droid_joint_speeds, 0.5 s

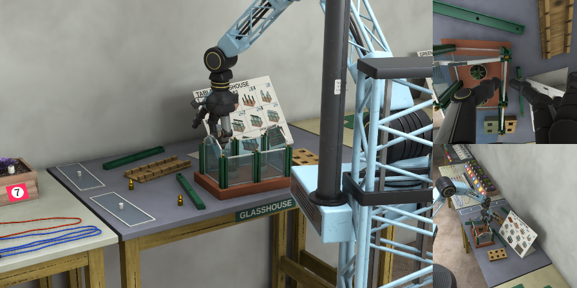R joints -17 33 20 103 -20 42 31, 638 356 138, 9 1 -100, 95 31 9, 16, tips 0 -21 176, 30 124 157, 0 19 178, -30 118 163. Torso joints 471. Base. Camera -1418 648 792, 94 -13 -31, -14 -99 -1

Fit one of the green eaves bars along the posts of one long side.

[0.02, -0.05, 0.02, -0.02, 0.03, 0.06, -0.03, 0.89, 0.000, 0.000, 0.000, 0.000, 0.003, -0.002, 0.000, 0.000, 0.000, 0.000, 0.009, -0.009, 0.000, 0.000, 0.000, 0.000]
